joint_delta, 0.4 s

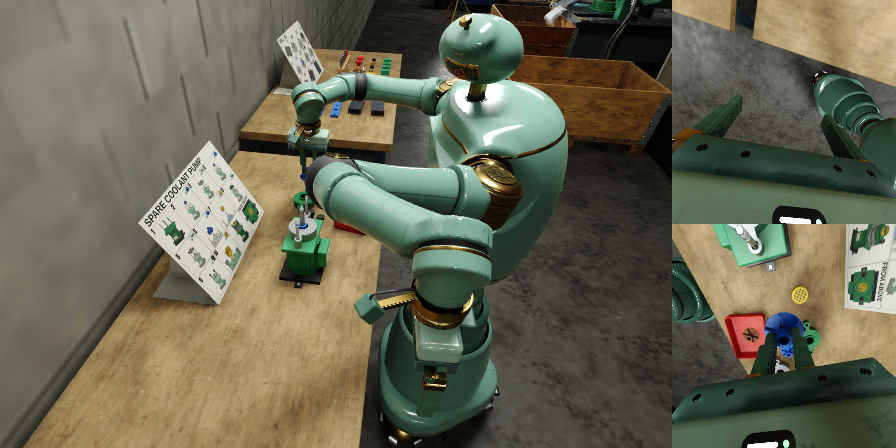R joints 92 31 -78 102 -136 124 121, 471 -118 236, 0 0 -100, 100 -6 0, 22. L joints 111 14 68 110 25 129 5, 205 580 360, 0 0 -100, 0 -100 0, 110. Torso joints 319. Base. Camera 299 899 853, 7 -78 -63, -99 -10 2

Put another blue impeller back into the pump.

R538309499376498522557478 L501500500499499500500500 B500500500
